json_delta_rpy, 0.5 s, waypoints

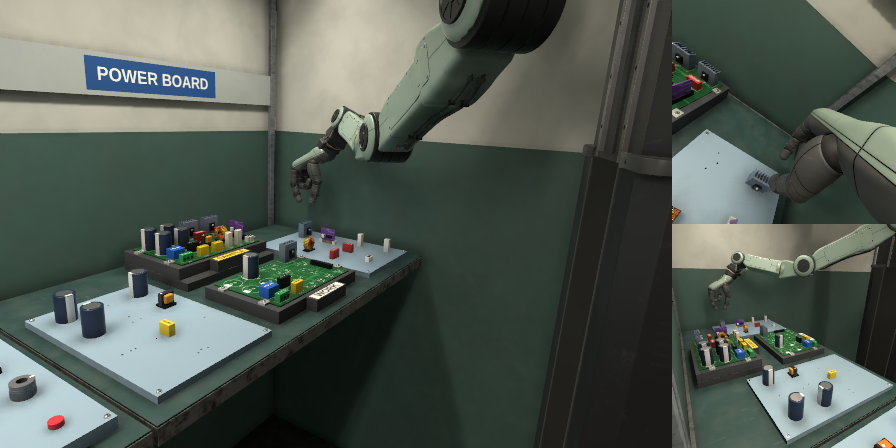R 554 -633 121, 0 0 -100, 95 -31 0, 15, tips 20 32 149, 20 80 150, 8 53 90, -13 49 80. Camera 93 596 370, 27 -93 -24, -96 -29 4

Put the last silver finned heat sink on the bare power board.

{"arm": {"position": {"x": -1.0, "y": 0.2, "z": -54.4}, "rotation": {"roll": 0.0, "pitch": 0.0, "yaw": -1.0}, "thumb": {"thumb_x": 0.1, "thumb_y": -0.4, "thumb_z": 0.1}, "index": {"index_x": -0.3, "index_y": 0.6, "index_z": 0.1}, "middle": {"middle_x": 0.3, "middle_y": 0.0, "middle_z": -0.1}, "ring": {"ring_x": 0.0, "ring_y": -0.3, "ring_z": -0.7}}}
